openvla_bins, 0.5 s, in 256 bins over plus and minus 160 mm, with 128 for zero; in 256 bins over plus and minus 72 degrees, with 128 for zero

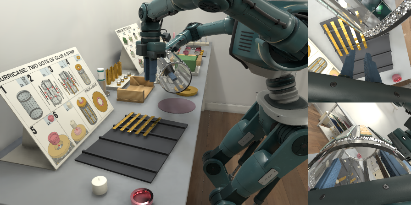R 61 -135 998, 20 40 -89, -44 -78 -45, 82. L -14 -86 857, -1 95 31, 58 26 -77, 19. Base. Camera 459, 0 -92 -40

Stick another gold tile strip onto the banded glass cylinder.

128 128 128 128 128 128 255 131 209 139 135 90 112 45 128 128 128
